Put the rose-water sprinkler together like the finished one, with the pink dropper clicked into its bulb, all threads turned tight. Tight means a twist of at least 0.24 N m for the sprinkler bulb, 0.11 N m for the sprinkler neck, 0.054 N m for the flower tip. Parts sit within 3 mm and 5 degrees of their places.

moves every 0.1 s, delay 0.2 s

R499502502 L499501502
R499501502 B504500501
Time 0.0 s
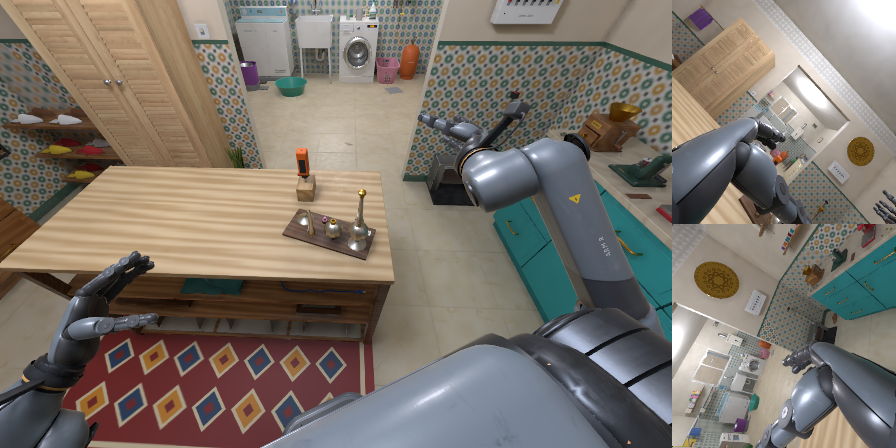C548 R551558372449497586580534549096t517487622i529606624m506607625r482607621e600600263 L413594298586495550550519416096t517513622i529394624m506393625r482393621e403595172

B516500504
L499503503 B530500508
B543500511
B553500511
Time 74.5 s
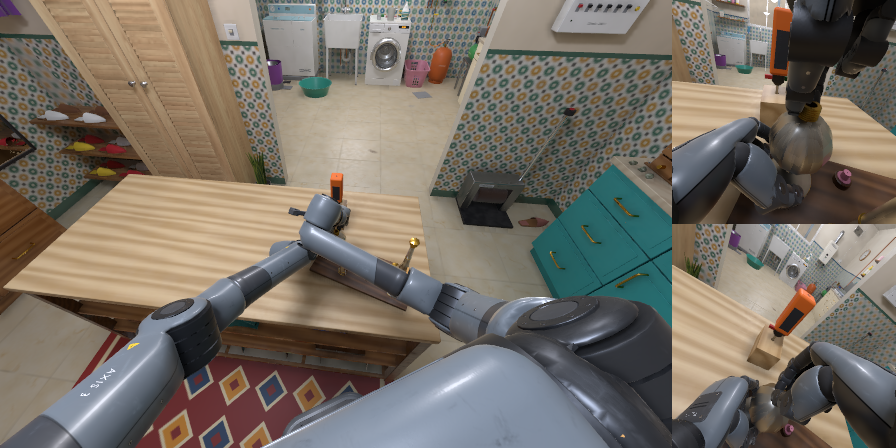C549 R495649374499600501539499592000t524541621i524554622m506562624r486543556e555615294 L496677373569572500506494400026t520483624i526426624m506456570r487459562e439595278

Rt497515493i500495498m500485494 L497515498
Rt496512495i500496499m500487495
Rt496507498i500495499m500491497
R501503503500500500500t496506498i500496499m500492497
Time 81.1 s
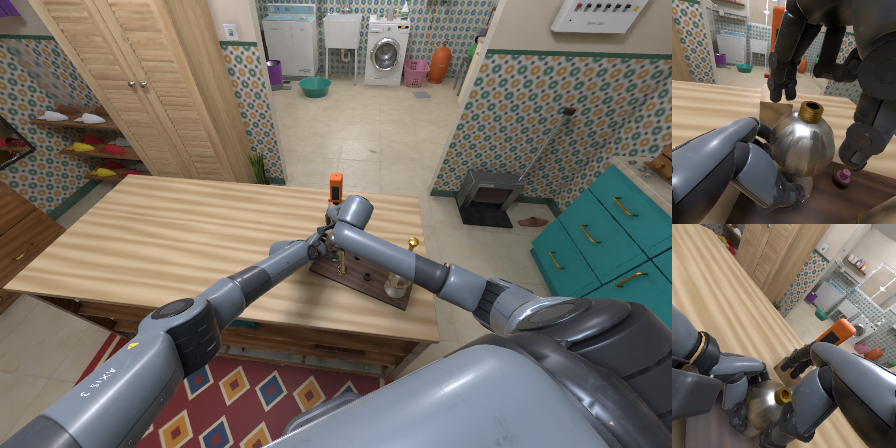C549 R497653374500600501471499596080t517498624i528594625m506594624r487540566e574610293 L496677373569572499506493400025t522482624i526427624m506456569r487458561e439595278

R499509503
R499510503
R500511503
R500512503
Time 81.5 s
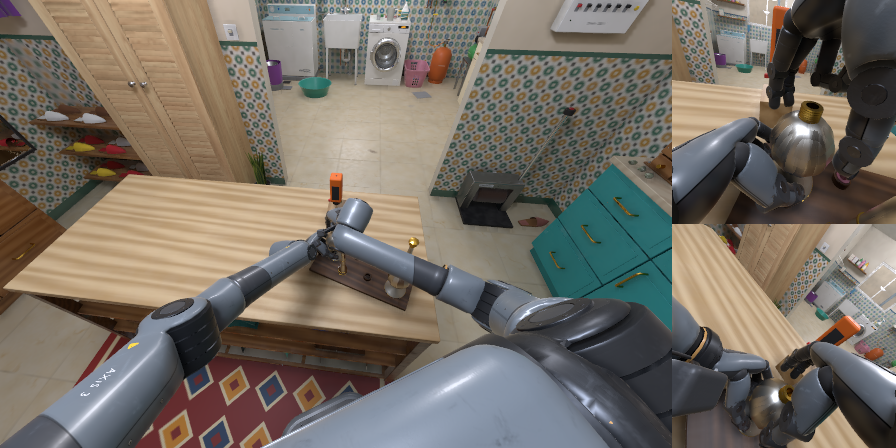C549 R496655373500600501471499596080t517498624i528594625m506595624r487540566e573610293 L496677373569572499506493400025t522482624i526427624m506456569r487458561e439595278

R500511503
R500511503
R500510503
hold
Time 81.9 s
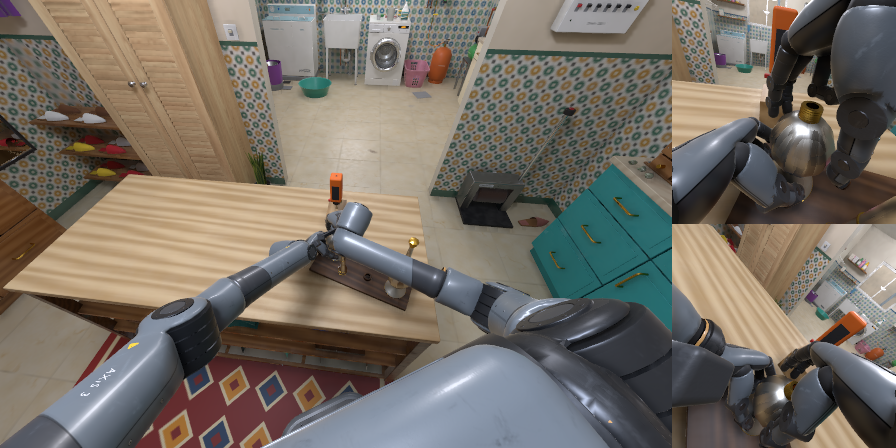C549 R497659373500600500471499596080t517498624i528594625m506595624r487540566e573611292 L496677373569572499506493400025t522482624i526427624m506456569r487458561e439595278

hold
hold
R498504503t500505500i500495500m500494501
R497504503t500510500i499490500m500488501
R498503503499501500500t500511500i499489500m500489500
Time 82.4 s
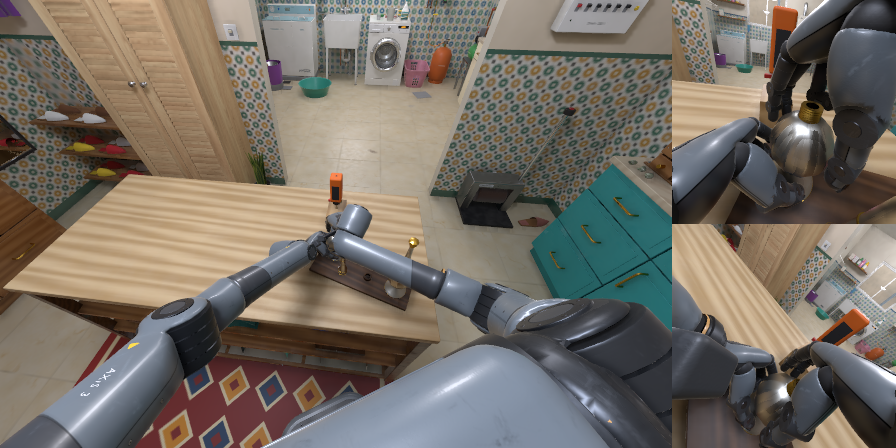C549 R496659373500600501471499596078t517499624i528594625m506593624r487540566e572611292 L496677373569572499506493400024t522482624i526427624m506456569r487458561e439595278

R499503503t500502500i500501500m500500499
R499503504500501500500t501515501i500498501m500497499r500500498
Rt502531498i499491500m500489498r500500497
R500503504500503500500t503542494i499483499m500484497r500500497
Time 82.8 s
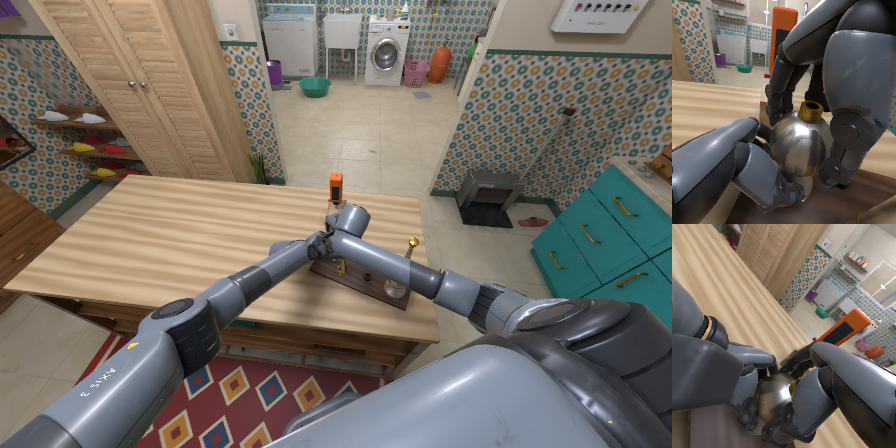C549 R496660373500600500472500596068t516503624i527588625m506587624r487540566e572611292 L496677373569572499506493400024t522482624i526427624m506456569r487458561e439595278

R500503505500505500500m500484497r500500497
R500503505500506500500t505542492i499483498m500480496r500500497
R500503505500507500500r500500497
R500503506499508500500r500500497
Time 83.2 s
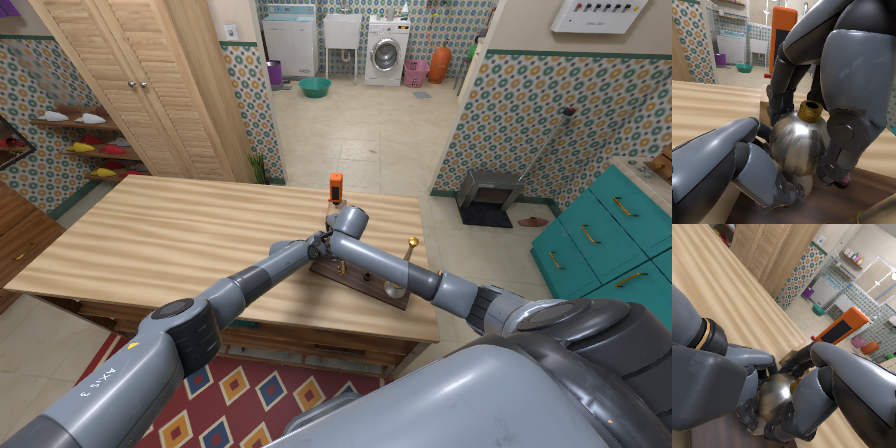C549 R496660373500600501477499597062t513506624i527583625m506586624r487540562e571612291 L496677373569572499506493400024t522481624i526426625m506456569r487458561e439595278

R501503506499508499500t509542492r500500497
R501503505500506499500
R501503504500504500500
R501503504500504500500r500501499
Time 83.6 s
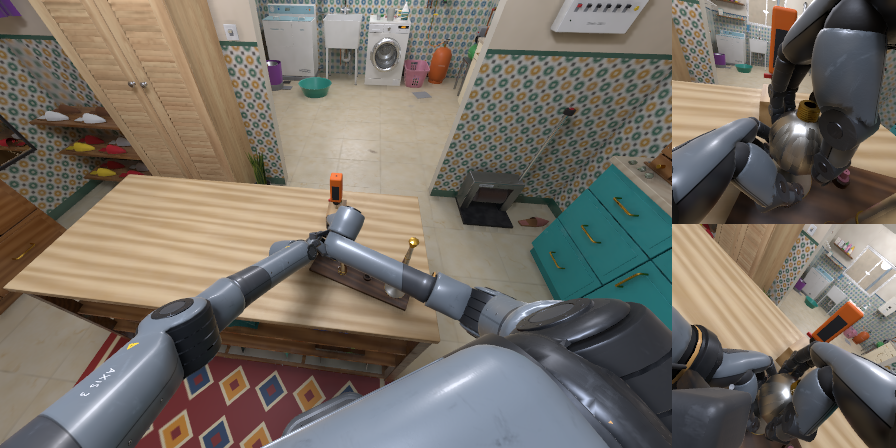C549 R496659373500600500486500599062t513506624i527583625m506586624r487540559e568614291 L496677373569572499505493400024t521481624i526425625m506456569r487458561e439595278

R500503503500500500500
hold
Rt509541492r500501499
hold
